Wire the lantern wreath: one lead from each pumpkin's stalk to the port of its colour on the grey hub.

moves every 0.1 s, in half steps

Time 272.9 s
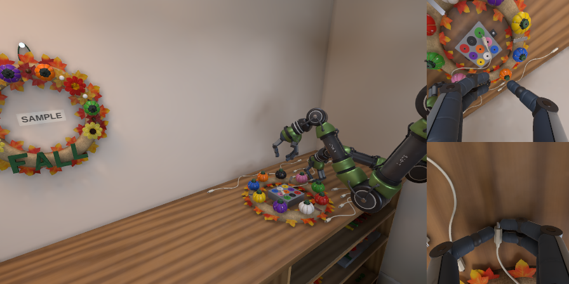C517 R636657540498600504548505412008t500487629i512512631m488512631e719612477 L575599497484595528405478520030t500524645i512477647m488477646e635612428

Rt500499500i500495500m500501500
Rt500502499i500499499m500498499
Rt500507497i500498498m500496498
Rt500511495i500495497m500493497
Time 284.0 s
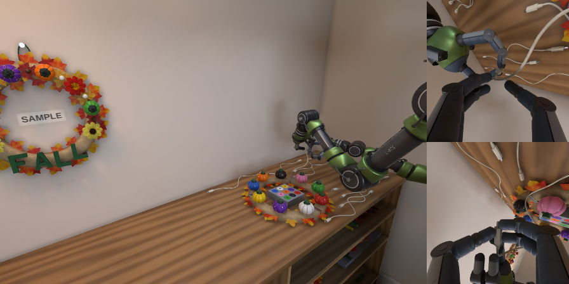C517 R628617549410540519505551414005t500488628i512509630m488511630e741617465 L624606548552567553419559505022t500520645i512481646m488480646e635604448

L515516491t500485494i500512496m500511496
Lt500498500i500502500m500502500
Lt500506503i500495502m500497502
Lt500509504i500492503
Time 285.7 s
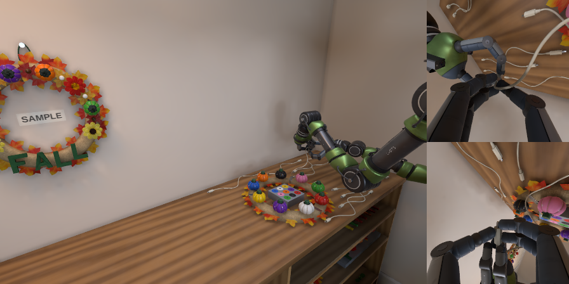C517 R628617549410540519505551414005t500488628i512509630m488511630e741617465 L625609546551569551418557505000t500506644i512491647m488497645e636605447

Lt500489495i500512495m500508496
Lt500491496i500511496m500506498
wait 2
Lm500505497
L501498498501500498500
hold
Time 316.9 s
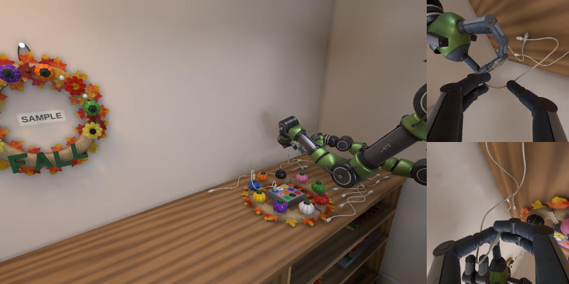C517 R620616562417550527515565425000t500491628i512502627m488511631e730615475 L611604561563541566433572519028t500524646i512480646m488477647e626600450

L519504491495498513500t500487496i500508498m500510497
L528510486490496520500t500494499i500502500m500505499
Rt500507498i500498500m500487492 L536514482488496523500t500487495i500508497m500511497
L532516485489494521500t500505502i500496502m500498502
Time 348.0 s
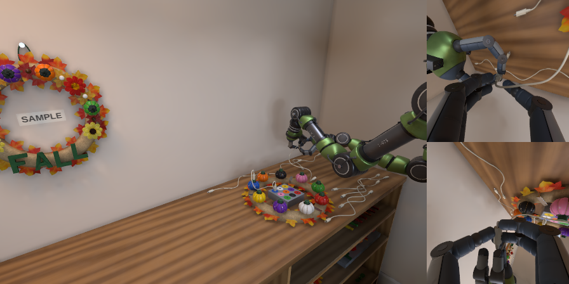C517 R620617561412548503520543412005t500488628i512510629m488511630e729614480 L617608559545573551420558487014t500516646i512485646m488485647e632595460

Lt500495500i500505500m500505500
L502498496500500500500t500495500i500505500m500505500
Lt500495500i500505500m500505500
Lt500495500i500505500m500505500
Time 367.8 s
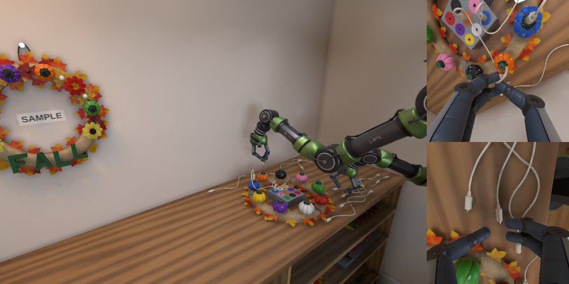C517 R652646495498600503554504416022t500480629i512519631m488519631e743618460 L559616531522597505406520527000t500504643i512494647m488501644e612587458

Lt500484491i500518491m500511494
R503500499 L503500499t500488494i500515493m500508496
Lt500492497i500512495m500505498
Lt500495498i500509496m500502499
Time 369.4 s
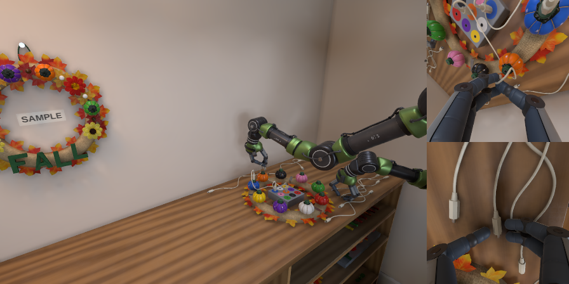C517 R652657495498600503555503416022t500480629i512519629m488519631e746618460 L559624531546589509414542528000t500505643i512494647m488501644e605584457

Lt500485492m500510495
Lt500484491i500518491m500511494
Ri500501502
Ri500501503 Lt500483490i500519490m500512493
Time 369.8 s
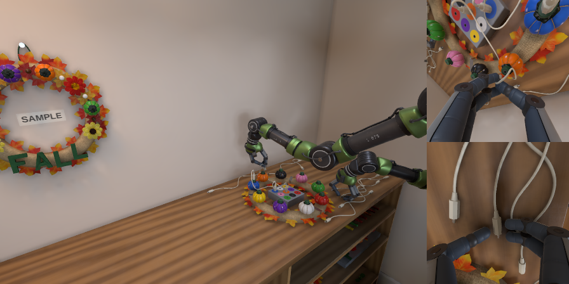C517 R652657495498600503555503416022t500480629i512519629m488519631e745618460 L559624531546589509413542528000t500504643i512494647m488501644e605584457

Rt500504500i500497502m500496500 L501500498t500482490
Rm500495500 L501508498i500520490m500513493
Rt500504500i500501501m500495500 L503518499t500484491i500519490m500511494
Rt500504500m500495500 L502526501t500488494i500515493m500508496
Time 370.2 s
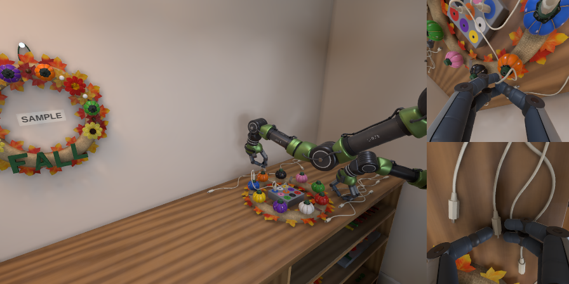C517 R652657494499600503555503416015t500484629i512518629m488514630e745618460 L559626530545589509413541528000t500504643i512494647m488501644e605584456

Rt500504500m500495500 L502528501t500491496i500512494m500505497
Rt500504501m500495500 L502520501t500493497i500511495m500504498
Rt500504501i500502502m500495500
Rt500499501m500495500 L503494499t500491496i500512494m500506497
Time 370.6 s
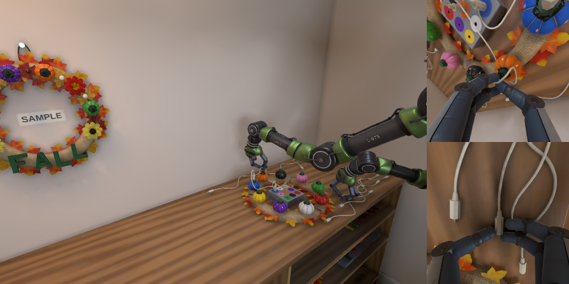C517 R652657495498600503555504416010t500488629i512520629m488510631e745618460 L559629531546589509413542528000t500504643i512494647m488500645e605584456

Rt500502499i500499501m500498499 L501484498
Rt500506496i500496499m500495497 L501478498t500490495i500513494m500507497
Rt500510494i500493498m500493495 L501478498
Rt500510494i500493498 Lt500488494i500515493m500508496
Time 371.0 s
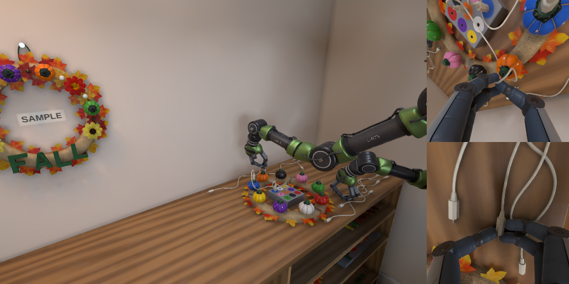C517 R652658495498600503555503416006t500490627i512518628m488509630e746618460 L559626531545589509413541528000t500504643i512494647m488500645e605584456

Rm500493496 L503490499
Lt500487493i500516492m500510495
Rt500507496 Lt500486493
Lt500485492i500517491m500510494
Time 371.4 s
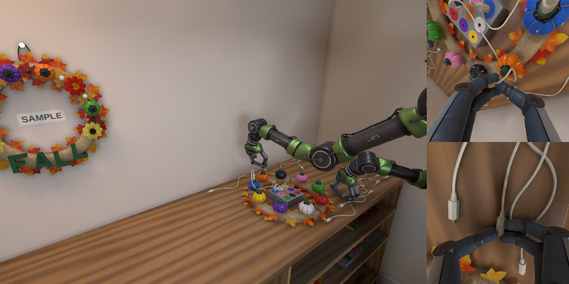C517 R652658495498600503555503416006t500491627i512518628m488509630e746618460 L559625530545589509413541528000t500504643i512494647m488501644e605584456

Li500518491m500511494
R503500499500500500500 Lt500484491
Li500519490m500512494
Lt500483490m500512493
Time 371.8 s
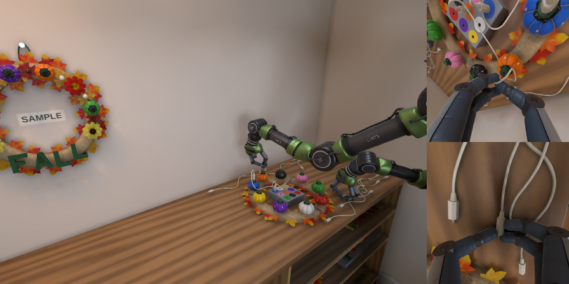C517 R652658494499600503555503416005t500491627i512517628m488509630e745618460 L559626531546589509413542528000t500504643i512494647m488501644e605584456

R502500501 Lt500482490i500520490m500513493
R503498499 Lt500482489i500521489
Lt500481488m500514492
Lt500481488i500521488
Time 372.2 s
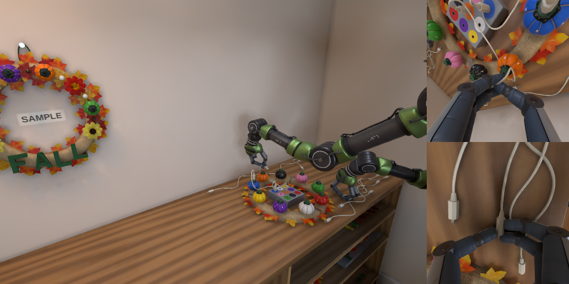C517 R652657494499600503555503416005t500491627i512517628m488509630e746618460 L559626531546589509413542528000t500501641i512502643m488501644e605584456

Lt500482489i500515491m500515491
Rm500492496
Rt500506497i500495499m500494497 Lt500486492i500510495m500513493
Rt500499500i500498501m500501499 Lt500491496i500506497m500508496
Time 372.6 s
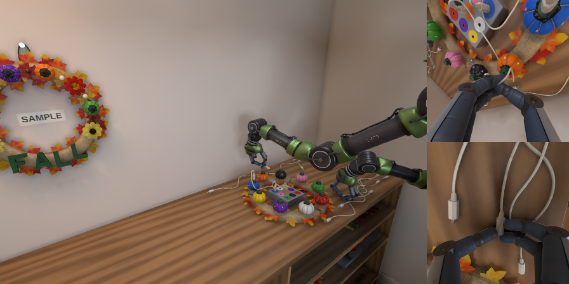C517 R652657494499600503555503416006t500490627i512517629m488509630e746618460 L559626531546589509413542528000t500501641i512503643m488501644e605584456

Rt500491502i500501502m500508500 Lt500496498i500502499m500504498
Rt500490502i500502502m500509500 Li500502499
Rt500490502m500509501 Lt500495498
Rt500495501i500503502m500505501 Lm500506497
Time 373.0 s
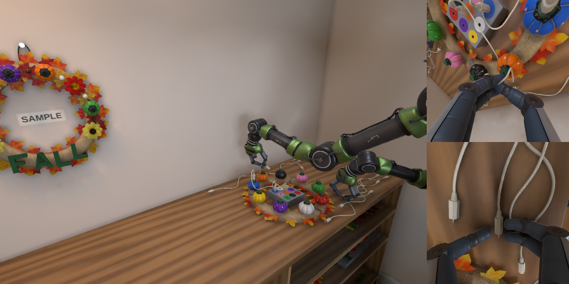C517 R652657494499600503555503416021t500480629i512517629m488518630e746618460 L559626531546589509413542528000t500501642i512503643m488500645e605584456

Rt500499500i500503502m500502500 Lm500507497
Lt500494497i500503498
R503502499i500504503 Lt500493497i500504498m500508497
Lm500508496
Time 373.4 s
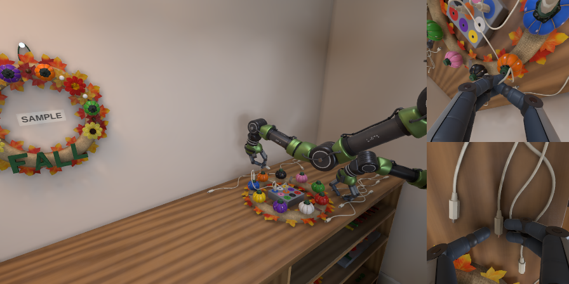C517 R652657495499600503555503416021t500480629i512518630m488519630e746618460 L559626531546589509413542528000t500501642i512502644m488499645e605584456

Lt500492496i500505498m500509496
Ri500504503 Li500506497m500510495
Ri500505503 Lt500491495
Li500507496m500510495
Lt500490495m500511495
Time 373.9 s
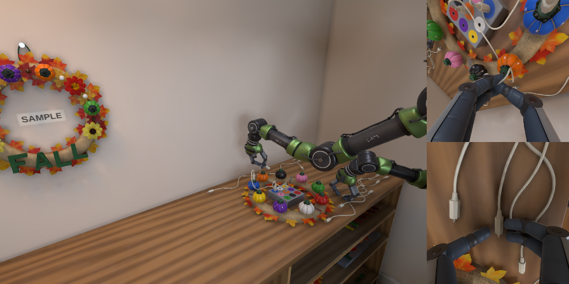C517 R652657495499600503555503416022t500480629i512518630m488519630e745618460 L559626531546589509413542528000t500501642i512502644m488500645e605584456

Lt500490494
Ri500506503 Lt500489494i500508496
Lm500511494
hold
R513494510499504502500 L509480499498500499500
R532482528499508502500 L521452502494500500500
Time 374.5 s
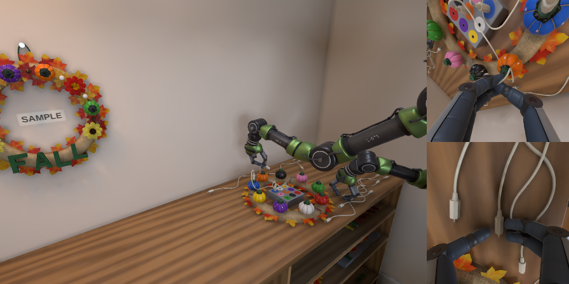C517 R652657495499600503555503416022t500480629i512519630m488519630e745618460 L559625530546588509414542528000t500501642i512502644m488500645e605584456

R555472551499516502500i500506503 L546430504488502502500
R571466569499520502500i500501500 L575424507481504505500
R582466579500524500500i500497498 L603436508473506508500
R589466587500526500500i500496498 L622452509468508510500t500488493i500509495m500512494
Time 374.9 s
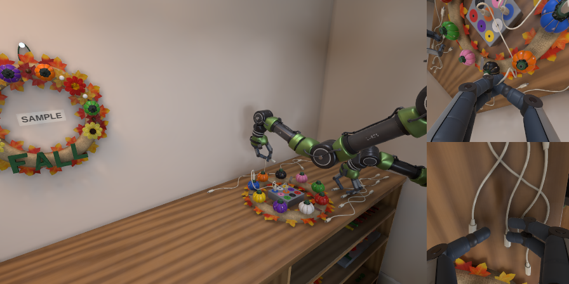C517 R660653502498600502548503412024t500480629i512523633m488519630e750618458 L566616531545589503413542526000t500501642i512502644m488500645e609583460

R592468590500528500500i500496498 L634470510466508514500t500486492i500511494m500514493
R596470592500530500500i500498499 L641484511464508518500t500484490i500513493m500516492
R598472593501530498500 L643498510468508524500t500482488i500514491m500517490
R598474593501530498500 L645508510473510528500
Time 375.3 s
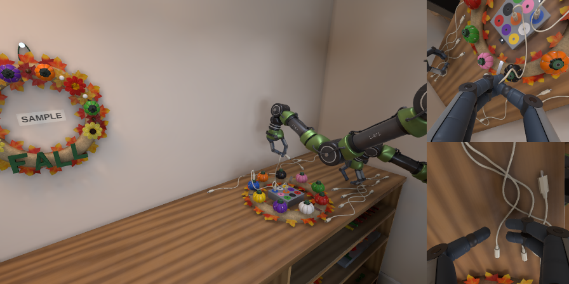C517 R675648519498600501532502405022t500480629i512520630m488519630e752618456 L589612533535592483410539522000t500501642i512503644m488502645e621584467

R597474595503528499500 L646520509479510530500
R597474595502528501500 L644528508482512534500i500514492
R597474595502528501500 L640540508482512534500
R597476595503530499500 L636550507481510531500t500485491i500511494m500514493
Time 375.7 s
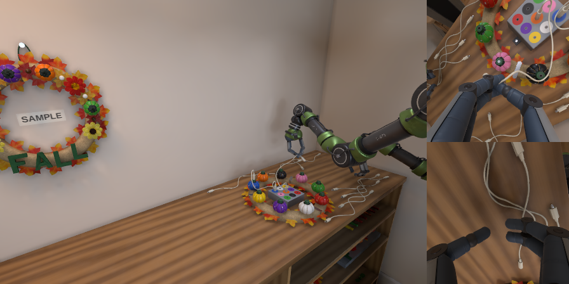C517 R689644532498600502519502402022t500480629i512520630m488519630e750618456 L608615535520594472407527523000t500500642i512503643m488502644e637589468

R597478595501528498500 L627562507480506528500t500490495i500507497m500509496
R596478592501528498500 L619574506478502526500t500495498i500503499m500505498
R593478589503526499500 L602584504481500525500m500506497
R588478586503526499500 L588594502488502523500
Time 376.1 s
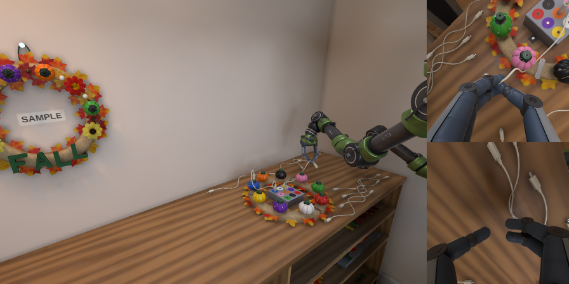C517 R705641549498600502502502400022t500480629i512520630m488519630e746618460 L630627536503591459404514524000t500501642i512503644m488500646e649589470

R582480579503524499500 L565596501493502517500t500494497i500504498
R574482572503522499500 L544596499497504512500
R558486554503516499500 L525576497500502506500t500492497i500505498m500508496
R534492532501510498500 L512548496t500490495i500507497m500510495
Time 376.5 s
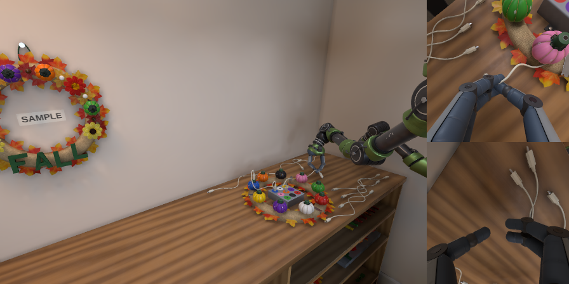C517 R716638560499600503491503400022t500480629i512520630m488519630e744617467 L638640537495590456403507525000t500501642i512503644m488500645e655589470

Lt500487493i500509495m500512493
R506496502501502498500 Lt500493496i500505497m500508496
R501498498 Lt500493497
hold
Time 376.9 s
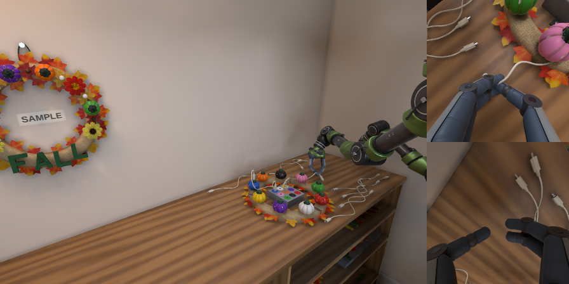C517 R719638563499600503488503401022t500480629i512520630m488519630e744617469 L639644537494590456403506525000t500501643i512502644m488500645e656589470

hold
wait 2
R497498497 L497498497
hold
R497498497
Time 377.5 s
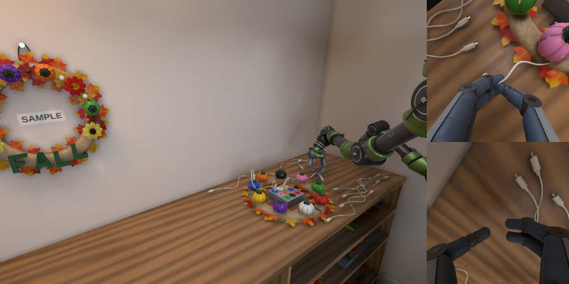C517 R719638563500600503488503401022t500480629i512520630m488519630e744617469 L639644537495590457403506525000t500501643i512502645m488500645e655589470

L497498497
hold
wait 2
Lt500494497i500504498m500507497
Lt500502499i500497500m500499499
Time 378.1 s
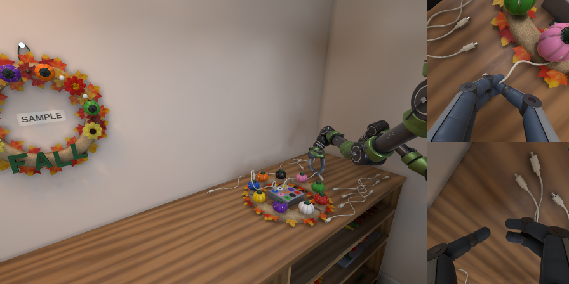C517 R719638563500600503488503401022t500480629i512520630m488519630e744617469 L638644537495590457403506525000t500501643i512502645m488500646e655589470

Lt500515502i500484502m500486501
Lt500522503i500476502m500478501
Lt500524504i500473503
Lt500515502i500483502
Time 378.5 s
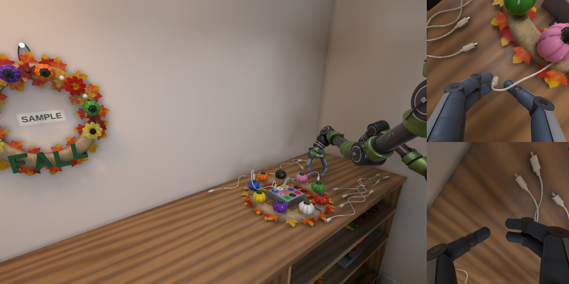C517 R719638563500600503488503401022t500480629i512520630m488519630e744617469 L638644537495590457403506525019t500519645i512483646m488483647e655589470

hold
Lt500501500i500499500
Lm500499500
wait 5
L499494497
L499474497
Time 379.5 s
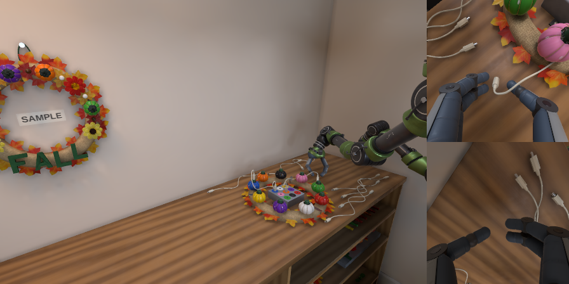C517 R719638563500600503488503401022t500480629i512520630m488519630e744617469 L638644537495590457403506525030t500524645i512477647m488477647e655589470

L499452497
L499434497
L502428496
L502426496
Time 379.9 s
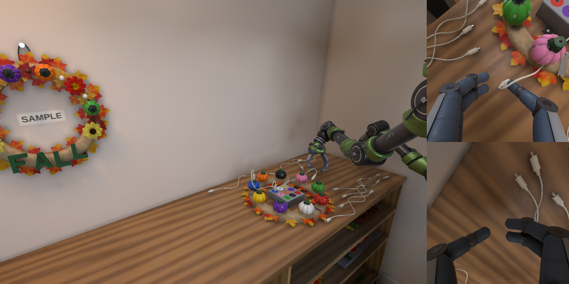C517 R719638563500600503488503401022t500480629i512520630m488519630e744617469 L638636537495590457403506525030t500524646i512477647m488477647e655589470

L502430496
L499448497
hold
hold
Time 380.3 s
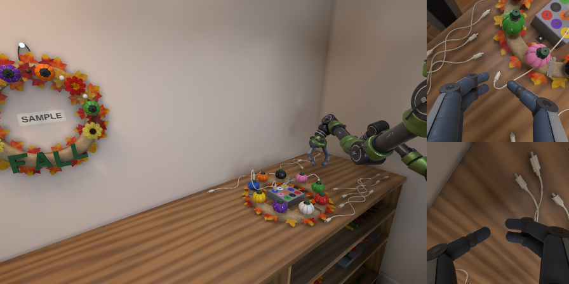C517 R719638563500600503488503401022t500480629i512520630m488519630e744617469 L639627537495590457403506525030t500524646i512477647m488477647e655588471

hold
hold
R495496496t500499500i500501500m500501500 L499494497502500501500
R473486487500498500500 L497472497506506502500
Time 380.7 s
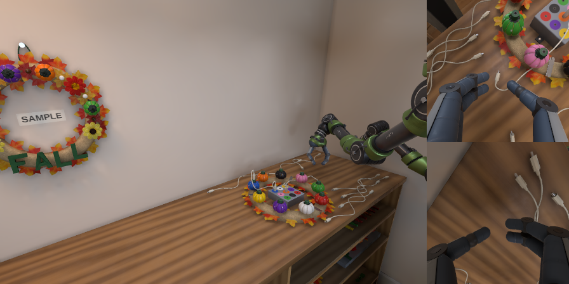C517 R719638563500600503488503401023t500480629i512520631m488520630e744617469 L638626537494590457403506525030t500524646i512477647m488477647e655588471

R445476475500494500500 L489446495511512505500
R416474463500486500500 L473422487519516506500
R395478456500478500500 L452408474526518506500
R382486451500470500500 L431408458528514505500
